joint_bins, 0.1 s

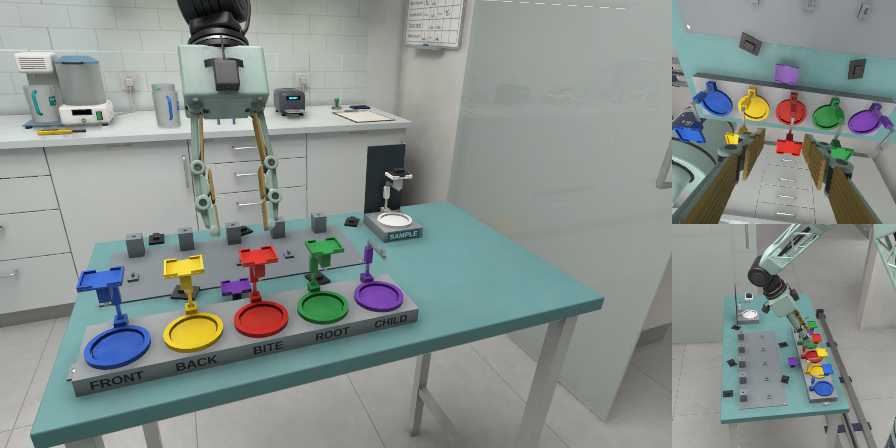R joints 37 29 109 -19 69 -25, 412 -423 172, -53 1 -85, -2 -100 0, 64. Torso joints 72. Base. Camera -153 -353 411, 85 -33 -41, -35 -94 2

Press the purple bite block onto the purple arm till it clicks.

132 124 138 140 101 120 92 128 128 128 128
